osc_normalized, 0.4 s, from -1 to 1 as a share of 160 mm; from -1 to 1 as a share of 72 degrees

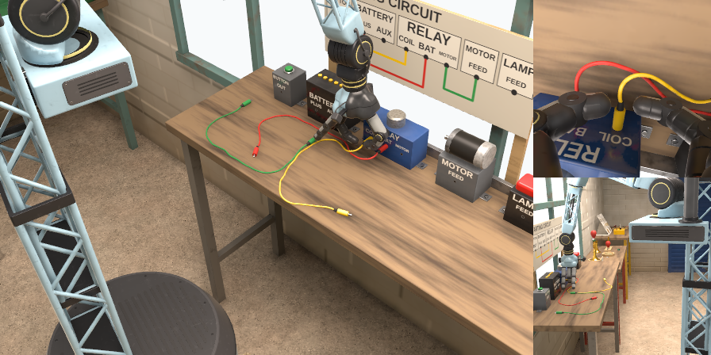R 694 -215 42, 5 -13 -99, -32 94 -14, 22, tips 0 -24 158, 30 122 159, 0 22 160, -30 121 160. Base. Camera -113 -1284 1114, 33 68 -66, 87 -49 -7

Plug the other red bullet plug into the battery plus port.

[-0.305, -0.003, 0.242, 0.008, 0.003, -0.094, 0.69, 0.000, 0.009, -0.004, 0.000, 0.012, -0.012, 0.000, 0.000, 0.000, 0.000, 0.018, -0.016, 0.000, 0.000, 0.000]
